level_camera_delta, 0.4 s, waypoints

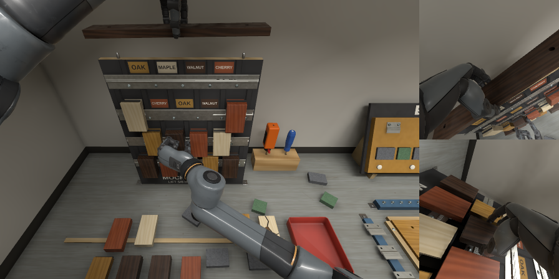R -111 422 484, -1 12 99, -99 -15 1, 33, tips 16 11 124, 26 77 125, 6 45 63, -13 42 57. L -74 97 525, 0 100 0, 0 0 -100, 52, tips 17 -11 123, 27 -80 125, 6 -80 125, -16 -80 121. Base. Head 0 40. Camera 677, 0 64 77, 100 0 0

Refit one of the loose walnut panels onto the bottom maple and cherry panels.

R501511503500500500485t503521498i498480496m500500500r500499501 L500500501500500500485t502473495i501515498m499510498r497503500
